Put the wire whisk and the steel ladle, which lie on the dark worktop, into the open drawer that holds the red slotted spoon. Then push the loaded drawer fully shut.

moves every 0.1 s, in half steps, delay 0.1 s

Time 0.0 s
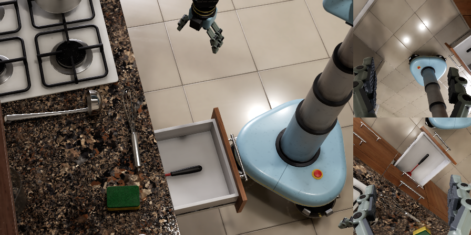C563 R544864498501600499586499449104e544797578 L647865350500600501414500551104e686830414

hold
R498498500
R488496494498498502500
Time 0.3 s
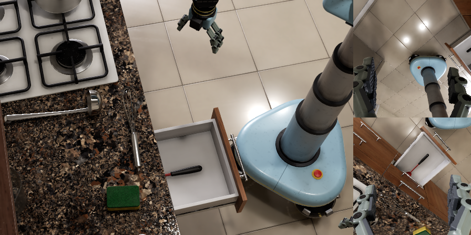C563 R544864498501600499586499449104e544797578 L647865350500600501414500551104e686830414

R471492481492494506500
R451486470488490512500
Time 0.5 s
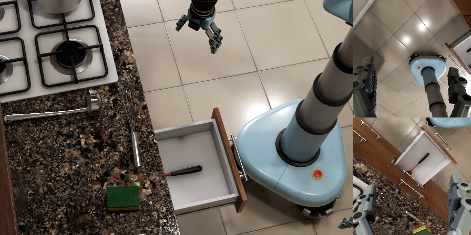C563 R542863497500600498586499450104e544799578 L647865350500600501414500551104e686830414

R434478459485488515500
R422472451483486517500
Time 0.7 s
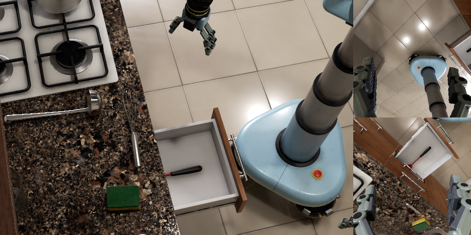C563 R538862495497600495588500452104e544800577 L647865350500600501414500551104e686830414

R412468444483482521500
R406464440483480523500
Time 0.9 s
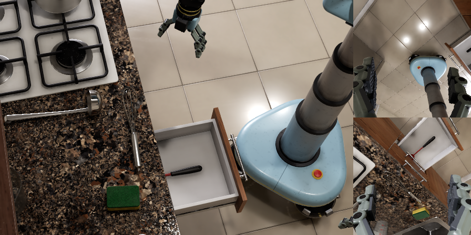C563 R527858488490599487591503458104e545807575 L647865350500600501414500551104e686830414

R409460434485478523500
R417458431489476522500
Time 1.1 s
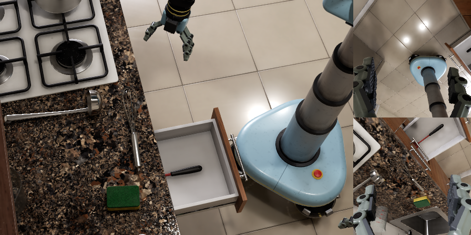C563 R517854482484597480593508465104e546815570 L647865350500600501414500551104e686830414

R429456425491476520500
R443456422493474518500
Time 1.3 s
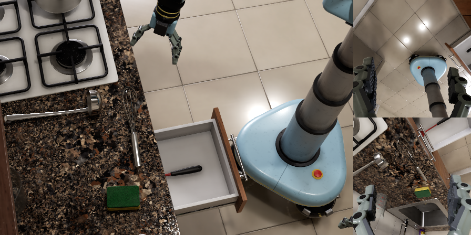C563 R509850474480595474596513474104e547824561 L647865350500600501414500551104e686830414

R457454418495472516500
R473454415497470514500
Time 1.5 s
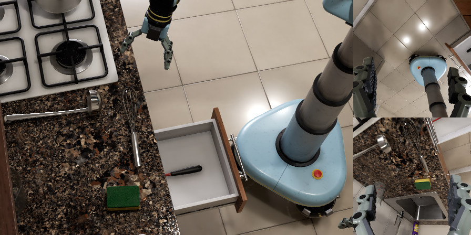C563 R503845466478593470597518483104e547829549 L647865350500600501414500551104e686830414

R485452415500470512500
R497454422502470510500
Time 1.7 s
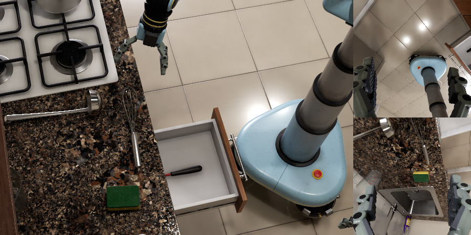C563 R501840457478592467597521494104e548831536 L647865350500600501414500551104e686830414

R505456430502474508500
R510462442502478508500 L502498502
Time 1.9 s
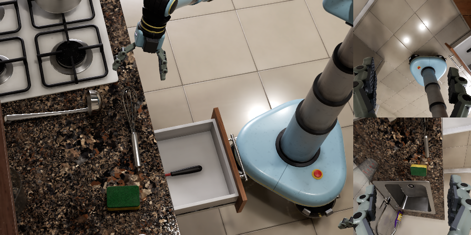C563 R500836449479591465597524505104e549831525 L647865349500600501414500551104e686830414

R510468458502484506500
R507480476500490504500
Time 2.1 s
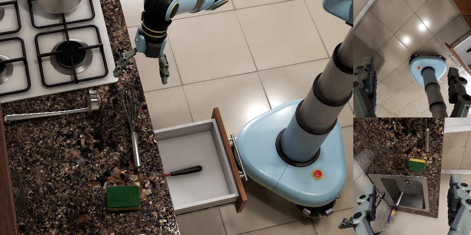C563 R501832443479591464596526512104e550829516 L647865349500600501414500551104e686830414

R504490490
hold
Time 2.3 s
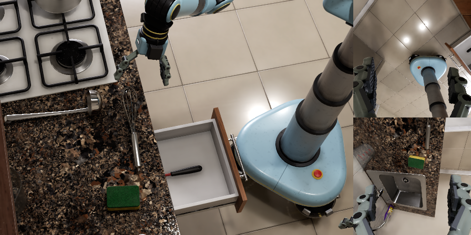C563 R502830441480591464595527515104e550828512 L647865349500600501414500551104e686830414

R500498502500500500500
hold
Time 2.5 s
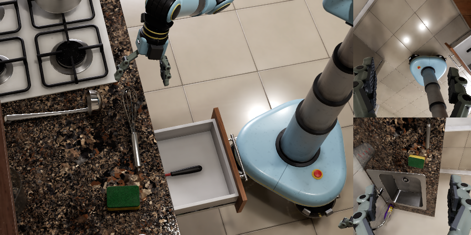C563 R502830441479591464595527515104e551828512 L647865350500600501414500551104e686830414

hold
R500504500 L500502500
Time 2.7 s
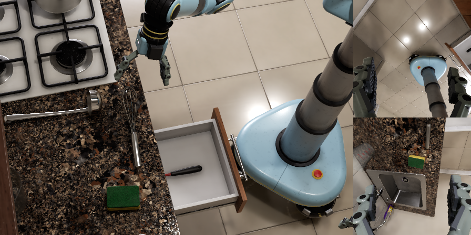C563 R502830441480591464595527515104e551828512 L647865350500600501414500551104e686830414

R502510500e500512500 L500510500e500512500
R502520500e500524500 L500520502e500524500
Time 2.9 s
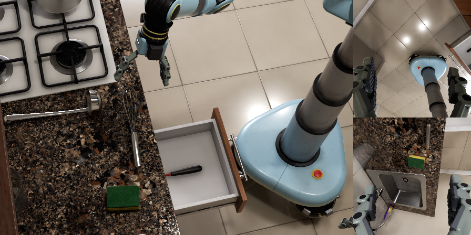C563 R502831441480591464595527515104e551828512 L647865349500600501414500551104e686830414

R500530500e498532500 L502530502e500534500
R500538500e500538502 L500538500e500538500
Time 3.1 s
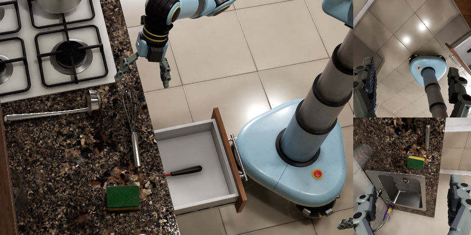C563 R502833441480591464595527515104e551831512 L647867350500600501414500551104e686833414

R500546502e500544504 L500548500e500544500
R502554502e502550506 L500554502e502548502
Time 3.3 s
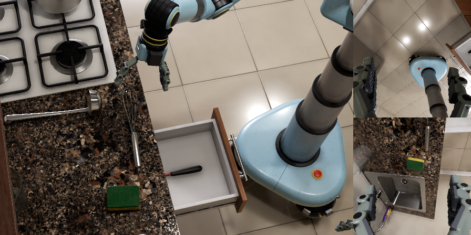C563 R502838441480591464595527515104e551835512 L647872350500600501414500551104e686837414

R500548502e500546504 L502548502e502546502
R500542500e500542500 L500540500e500542500
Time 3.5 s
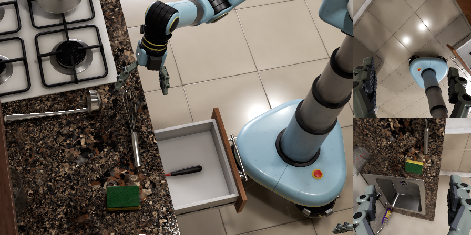C563 R502844441480591464595527515104e551840512 L647879350500600501414500551104e686842415

R500538500e498542500 L500538500e500542498
R502542500e500544500 L500542500e500544500
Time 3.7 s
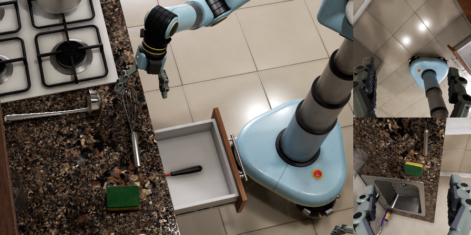C563 R502848441480591464595527515104e551844512 L647883350500600501414500551104e686846415

R502540500e498542500 L502540500e500544500
R502540500e500542500 L502540500e500544500
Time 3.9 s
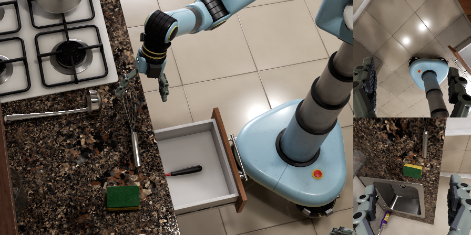C563 R502853441480591464595527515104e551849512 L647887350500600501414500551104e686851415

R500540502e498542500 L502540502e500544500
R500542502e498542502 L500542502e500544500
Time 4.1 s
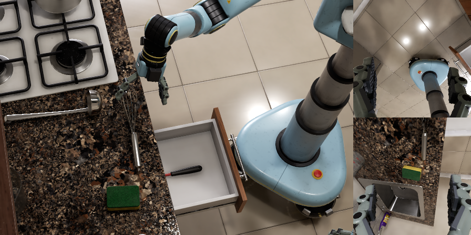C563 R502856441480591464595527515104e551853512 L647890350500600501414500551104e686856415

R500540500e498542500 L500542500e500542500
R502538500e498542500 L500540500e498542498
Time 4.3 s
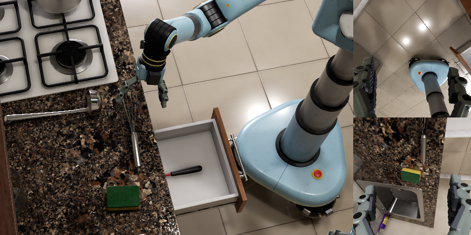C563 R502862441480591464595527515104e550858513 L647896350500600501414500551104e686860415

R502540500e498542500 L502540500e500544498
R500540502e498542500 L500538502e500544498
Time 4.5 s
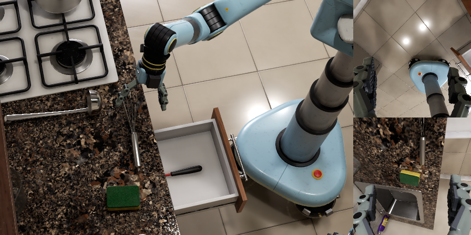C563 R502866441480591464595527515104e550862512 L647901350500600501414500551104e686865414

R500542502e498542500 L500540502e500544498
R500542500e498542500 L500542500e498544498
